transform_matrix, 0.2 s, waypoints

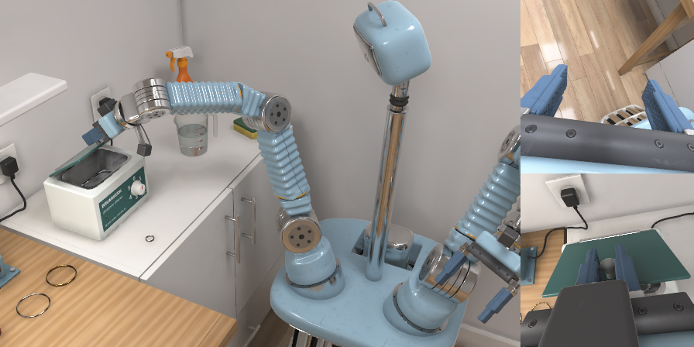R 332 -621 226, 2 -80 -60, -100 -3 0, 22. L 352 254 115, 60 -42 -68, -48 -87 11, 94. Camera 1245 274 921, -75 -37 -55, -45 89 0
right matrix: 0.015 -1.000 0.022 0.332 -0.598 -0.026 -0.801 -0.621 0.802 -0.001 -0.598 0.226; gripper: 0.022
left matrix: 0.633 -0.483 0.605 0.352 -0.262 -0.869 -0.419 0.254 0.728 0.107 -0.677 0.115; gripper: 0.094

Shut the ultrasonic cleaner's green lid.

right matrix: 0.014 -1.000 0.023 0.331 -0.538 -0.027 -0.842 -0.591 0.843 -0.001 -0.539 0.177; gripper: 0.019
left matrix: 0.632 -0.483 0.606 0.352 -0.262 -0.869 -0.420 0.253 0.729 0.107 -0.676 0.115
